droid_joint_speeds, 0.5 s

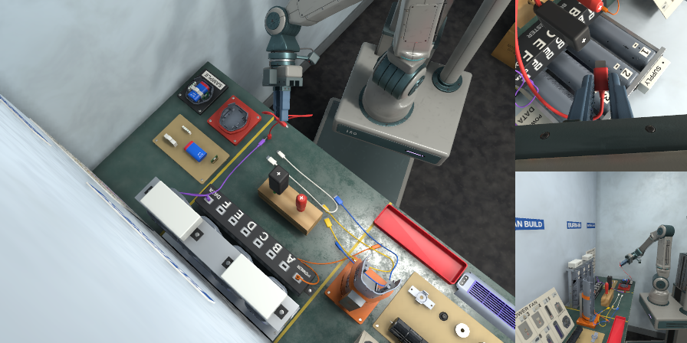R joints 22 -3 -52 133 63 72 -72, 323 -240 331, 82 29 -49, 20 66 72, 15. Torso joints 464. Camera 804 -52 1351, -30 -17 -94, -37 93 -5

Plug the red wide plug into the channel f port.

[-0.16, 0.43, 0.20, -0.07, 0.76, -0.58, -0.75, 1.00, 0.000]
